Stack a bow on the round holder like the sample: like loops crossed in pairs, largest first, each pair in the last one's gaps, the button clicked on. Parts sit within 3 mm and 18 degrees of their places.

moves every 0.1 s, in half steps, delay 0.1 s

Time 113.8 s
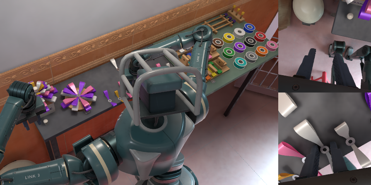C552 R526792477500600500598500521022e595711491 L428754393500600500582500557035e417713320

hold
R501500498500500500497
hold
hold
R500498500500500500497
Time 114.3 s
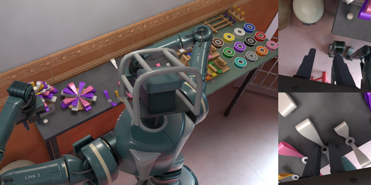C552 R526792477500600500598500521016e595711491 L428754393501600500582500557035e417713320

R500486500
R498466499500500500496
R498438499500500500508
R496416499500504500500
R479402492500514500500
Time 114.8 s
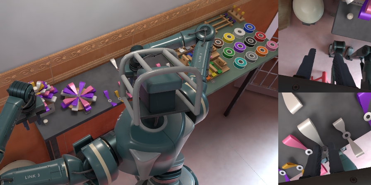C552 R526783477500600500598500521015e597708490 L428753393501600500582500557035e417713320

R455404483498530499500
R426432473498548499500e426446494
R406466466500564500500e398448492
R394490463500570500500e383458489
R393500461502572501500
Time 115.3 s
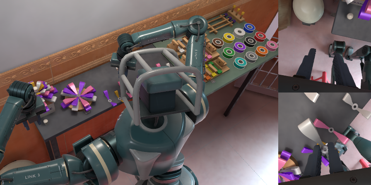C552 R509765471501600500598499480014e584696487 L428753393500600500582500557035e417713320

R393504461502572501500
R393504461502572501508
R393502461500572503500
R394502463500570503500e398492450
R401502467499566502500e406496449
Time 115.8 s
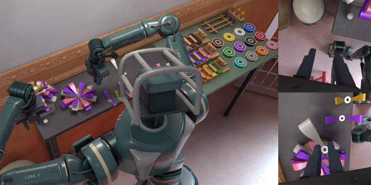C552 R480766460500600500565500424014e553691480 L428754393500600500582500557035e417713320

R411502470502560501500
R433502477502544501500
R457502485500528503500
R477500494499516502500
hold
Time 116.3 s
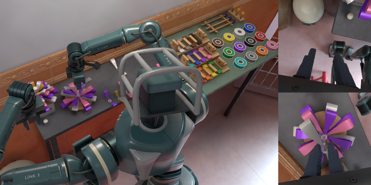C552 R462766453500600500528500404013e534691468 L428754393500600500582500557035e417713320

hold
hold
R502516504
R502530504
R500530503
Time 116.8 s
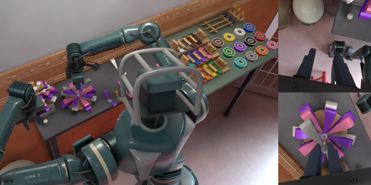C552 R462768453500600500527500404013e533692468 L428753393500600500582500557035e417713320

R502520501
R501516498
R500516500
R500510500
hold
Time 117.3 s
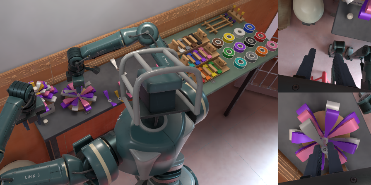C552 R462773453500600500527500404013e532694469 L428754393501600500582500557035e417713320

hold
hold
R500514500
R500528500
R500534500
R500528500
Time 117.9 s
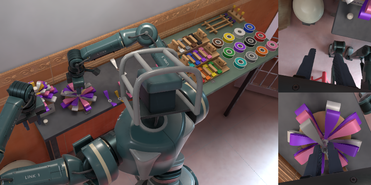C552 R462776453500600500528500404013e531696469 L428753393500600500582500557035e417713320

R500518500
R499510502502500501510
R499504502502500501506
R500502500500500500500
hold
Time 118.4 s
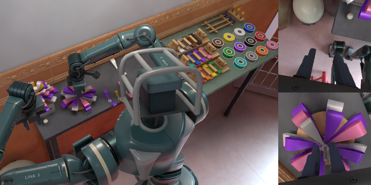C552 R462781453500600500528500404019e530698470 L428753393500600500582500557035e417713320

R500496500
R500478500
R502454501
R504426505500496500500
R514414515500486500503
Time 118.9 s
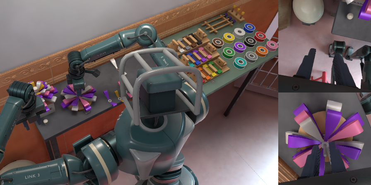C552 R462776453500600500528500404019e531696470 L428754393501600500582500557035e417713320

R536440542500464500500e551476521
R558478570500440500500e568496543
R572506585498430499500e576514556
R572516585498428499500
R572520585501426498500
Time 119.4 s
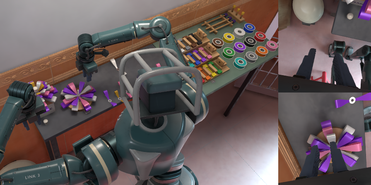C552 R473764467499600500562500421022e546692478 L428753393501600500582499557035e417713320

R574520586501426498500
R573520588500426500500
R571520587500426500500e574530527
R571520587500426500500e567526520
R569524583500428500500
